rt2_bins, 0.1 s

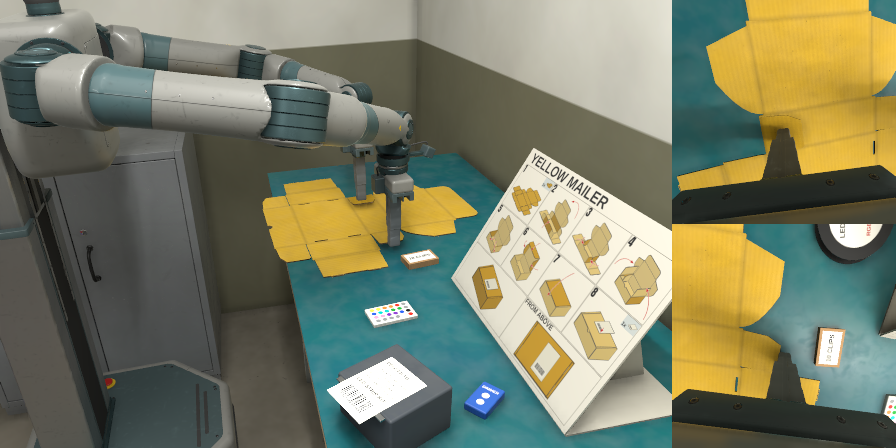R 699 -195 22, 0 -1 -100, 0 -100 1, 0. L 701 79 20, 0 -14 -99, 0 -99 14, 0. Base. Camera 334 -1262 612, 19 88 -44, 97 -24 -5

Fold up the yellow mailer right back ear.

0 128 131 134 128 128 128 255 128 128 128 128 128 128 255 128 128 128
